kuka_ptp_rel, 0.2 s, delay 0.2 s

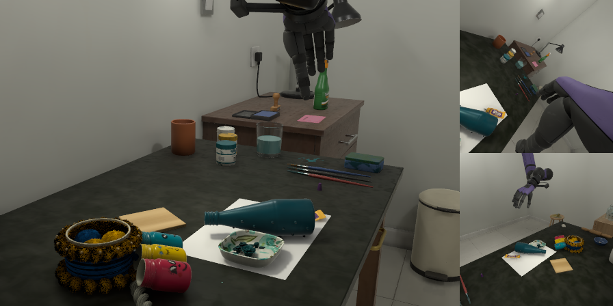R joints 17 18 85 78 -44 -30, 399 -351 302, -12 -25 -96, 30 -93 21, 91, tips 15 -5 122, 21 100 120, 4 101 123, -12 101 119, -28 99 100. Torso joints 505. Base. Camera 166 440 399, 40 -88 -27, -91 -42 3

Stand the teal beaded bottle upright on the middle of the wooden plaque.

PTP_REL {A1 -0.11, A2 6.37, A3 -10.40, A4 0.36, A5 1.97, A6 -3.82}
GRIP(91.2)
